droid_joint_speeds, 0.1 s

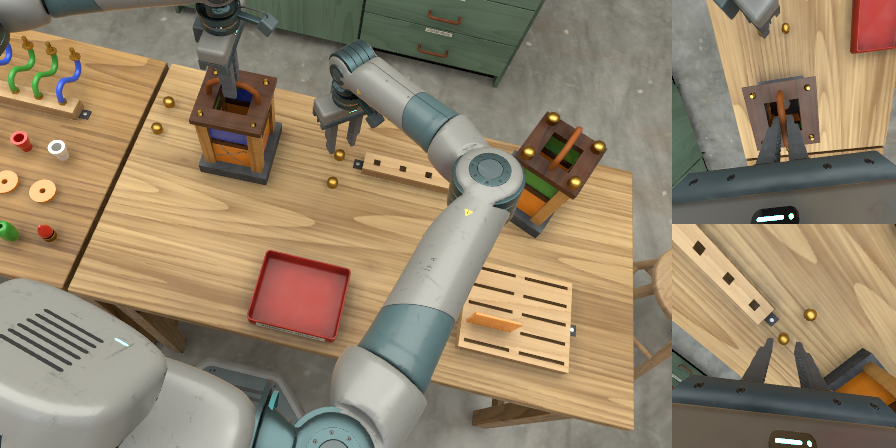R joints 90 24 -101 76 -88 78 14, 710 -142 59, 0 0 -100, -62 78 0, 40. L joints 107 20 -104 83 107 -85 -28, 667 78 229, 0 0 -100, -100 -3 0, 11. Torso joints 699. Base. Camera 74 -196 1053, 41 2 -91, 22 -97 8

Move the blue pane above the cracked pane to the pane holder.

[0.00, 0.00, 0.00, 0.01, 0.00, 0.00, 0.01, 0.69, 0.19, 0.29, 0.11, 0.46, 0.04, -0.10, 0.11, 1.00, 0.000, 0.000, 0.000, 0.00]
